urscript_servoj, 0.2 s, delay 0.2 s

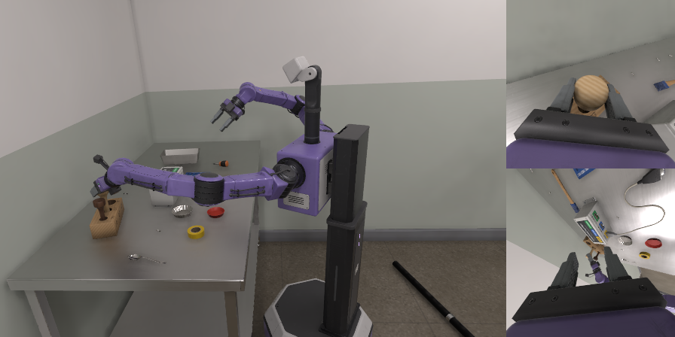R joints 123 38 93 101 89 69 129, 511 12 293, 45 61 -65, -82 0 -57, 49. L joints 122 68 58 67 103 44 -28, 694 537 149, 83 -9 -55, -11 -99 0, 54. Torso joints 620. Base. Camera -412 1219 677, 48 -79 -38, -86 -51 -4
servoj([2.1387, 0.6631, 1.6191, 1.7668, 1.5470, 1.1966, 2.2520]) # right
rq_move(122) # right
servoj([2.1236, 1.1846, 1.0205, 1.1707, 1.8051, 0.7605, -0.4820]) # left
rq_move(109) # left
set_torso([0.620])
set_base([0.000, 0.000, 0.0000])

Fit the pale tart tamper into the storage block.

servoj([2.1309, 1.1920, 1.0180, 1.1808, 1.7971, 0.7629, -0.4770]) # left
rq_move(73) # left
set_base([0.000, 0.000, 0.0001])
